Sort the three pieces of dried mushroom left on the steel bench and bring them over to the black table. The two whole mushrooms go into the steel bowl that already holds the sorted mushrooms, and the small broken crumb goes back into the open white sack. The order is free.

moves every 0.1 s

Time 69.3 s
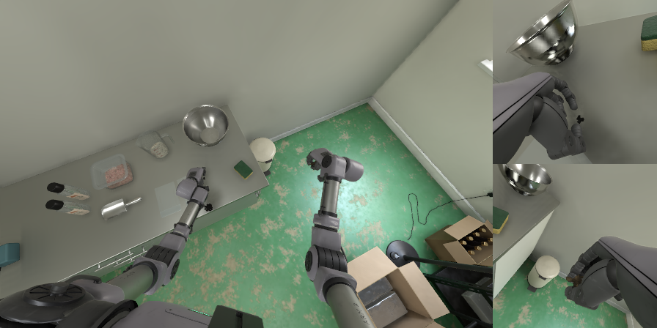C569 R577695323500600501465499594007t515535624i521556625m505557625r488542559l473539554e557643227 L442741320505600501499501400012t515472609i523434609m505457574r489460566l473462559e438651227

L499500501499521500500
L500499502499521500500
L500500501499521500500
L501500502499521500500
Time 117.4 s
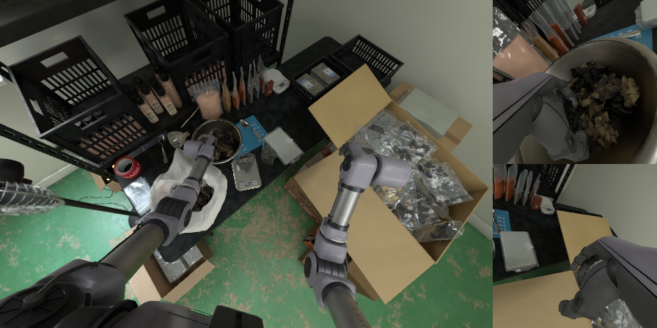C569 R590652309500600500525500597052t515513624i524580625m505580626r489540566l473538559e557644223 L456723357500600500475500403028t515484615i523425615m505457573r489460565l473463559e447639262

Li501488504l500500501
Li501489503
Li500495500
Li500500499
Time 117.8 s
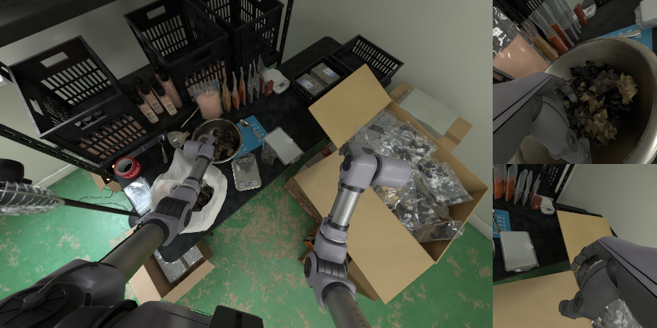C569 R591652309500600500525500597052t515513624i524580625m505580626r489540566l473538559e557644223 L456723357500600500475500403041t515490617i524413618m505457574r489460566l473463559e447639262

Li500503499
hold
hold
L500498500
L500493500
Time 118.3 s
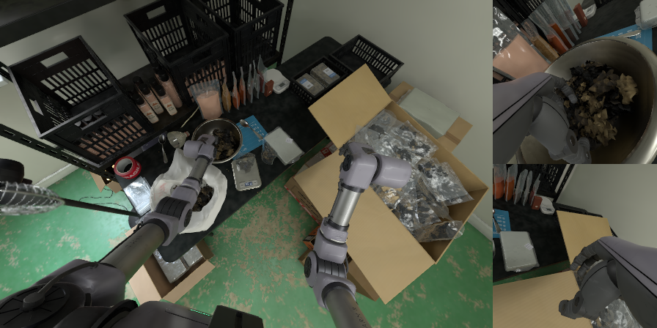C569 R591652309500600500525500597052t515513624i524580625m505580626r489540566l473538559e557644223 L456723357500600500475500403039t515490617i524416618m505457574r489460566l473463559e447639262

L500485500
L500473500
L500460500
L499451500
